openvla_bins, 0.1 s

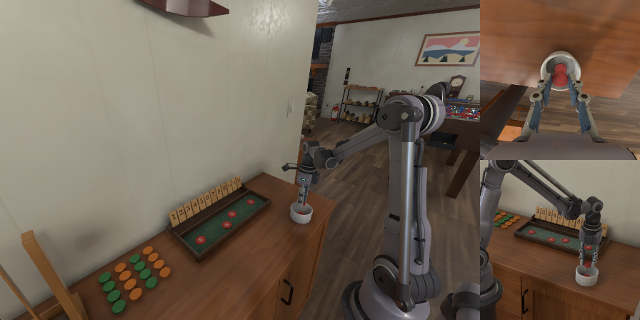R 258 167 834, -1 90 44, 56 -36 75, 30. Camera 599, 0 -90 -43

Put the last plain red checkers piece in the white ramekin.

129 129 128 128 128 128 3
